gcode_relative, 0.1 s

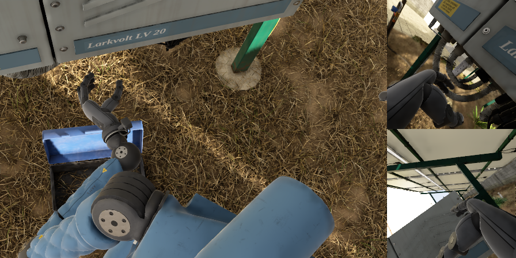R 451 -51 1472, -19 98 -11, 92 22 32, 96, tips 17 -13 122, 29 106 124, 6 107 125, -18 107 121. L 341 473 1000, 95 26 -18, 28 -95 13, 58, tips 17 -9 124, 27 -84 125, 6 -84 125, -16 -85 121. Camera -98 202 2145, 36 1 -93, 45 -88 17

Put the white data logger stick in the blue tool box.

T1 G91 G1 X-0.1 Y-0.4 Z0.0
T2 G91 G1 X-13.0 Y9.7 Z7.8 A2.4 B-0.9 C3.3 S58.1
